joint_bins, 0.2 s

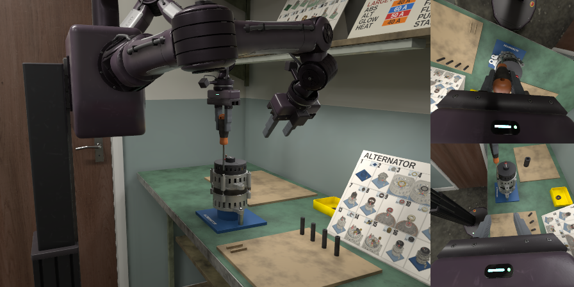R joints 125 82 -119 107 -71 46 34, 426 -276 366, 1 71 -71, 100 -1 0, 50. L joints 146 5 -132 112 -38 39 -149, 413 16 343, 1 0 -100, -28 96 0, 32. Torso joints 891. Base. Camera -93 -1052 494, 40 90 -17, 91 -41 0

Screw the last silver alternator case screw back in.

128 128 128 128 128 128 128 115 129 130 129 127 127 131 130 54 128 128 128 128
